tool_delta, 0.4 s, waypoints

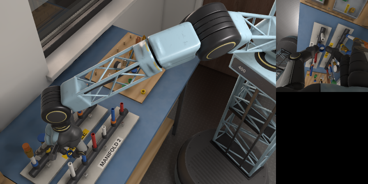R -221 912 507, -3 100 3, -97 -3 25, 19, tips 0 -22 175, 30 106 172, 0 20 178, -30 95 176. Base. Camera 1154, 2 75 66, 100 -2 0

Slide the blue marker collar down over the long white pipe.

R513503534499501499485t500509497i500501499m500486495r500500500 B500500500
